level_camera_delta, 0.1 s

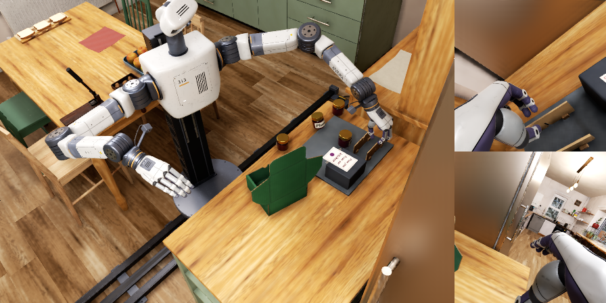R -258 936 712, 54 83 -15, 62 -51 -60, 96, tips 15 -12 123, 21 106 124, 4 106 125, -13 107 122, -28 104 102. L 471 1190 1069, 0 100 0, -71 0 71, 20, tips 15 -29 124, 24 -64 125, 6 -64 125, -10 -41 66, -21 -39 59. Base. Camera 1288, -9 74 66, 99 12 0

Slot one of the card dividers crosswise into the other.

R500500500t500500500i500500500r500500500l500500500 L502530498500500500493t501493498i499504499m500503499r500500500l500499499
